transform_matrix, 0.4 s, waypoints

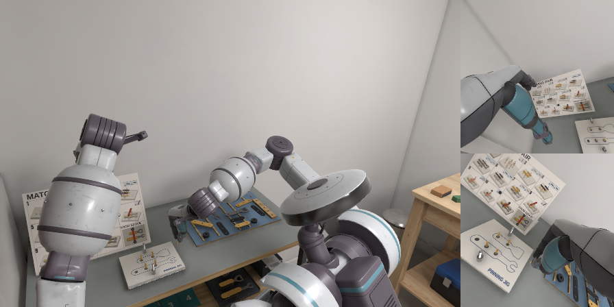R 647 139 111, 10 -1 -100, 99 -9 10, 0, tips 21 45 153, 25 66 155, 9 55 79. L 660 397 449, 24 -8 -97, -97 -4 -24, 119, tips 22 14 152, 30 -130 154, 6 -130 154. Base. Camera -164 690 884, 64 -65 -40, -70 -71 3
right matrix: 0.092 0.991 0.096 0.647 0.996 -0.092 -0.006 0.139 0.003 0.096 -0.995 0.111; gripper: 0.000; thumb: 0.021 0.045 0.153; index: 0.025 0.066 0.155; middle: 0.009 0.055 0.079
left matrix: 0.016 -0.970 0.241 0.660 -0.996 -0.037 -0.080 0.397 0.087 -0.238 -0.967 0.449; gripper: 0.119; thumb: 0.022 0.014 0.152; index: 0.030 -0.130 0.154; middle: 0.006 -0.130 0.154
base: 0.000 0.000 0.000

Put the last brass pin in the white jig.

right matrix: 0.335 0.937 0.093 0.669 0.942 -0.334 -0.030 0.283 0.004 0.098 -0.995 0.102; thumb: 0.023 0.059 0.149; index: 0.027 0.053 0.150
left matrix: 0.016 -0.970 0.242 0.659 -0.996 -0.037 -0.081 0.397 0.088 -0.239 -0.967 0.449
